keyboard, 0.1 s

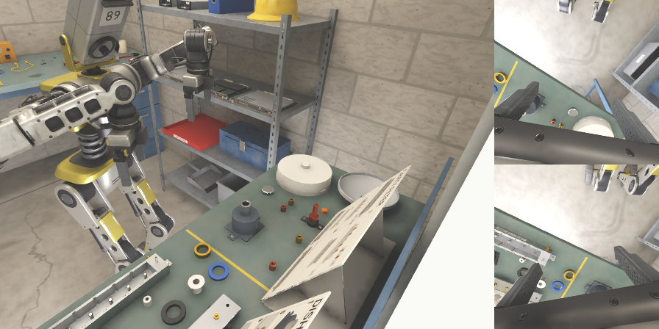R -273 434 639, 0 100 0, -1 0 100, 110. L -136 375 894, 0 100 0, 30 0 95, 110. Base. Camera 668, 2 54 84, 100 -4 0

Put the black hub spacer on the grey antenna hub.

B 12 0 -1.2
